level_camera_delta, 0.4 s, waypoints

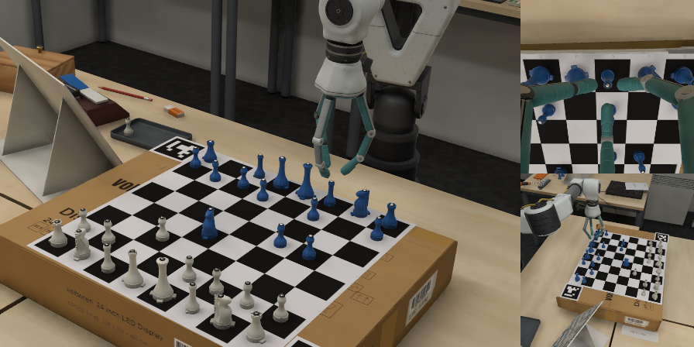R 154 638 1260, 0 100 0, 41 0 -91, 28, tips 0 -20 199, 18 10 200, -18 10 199. Base. Camera 815, 2 46 89, 100 -4 0

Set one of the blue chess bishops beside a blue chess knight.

R500536500501500500492t500506500i495498500m504498500 B500500500
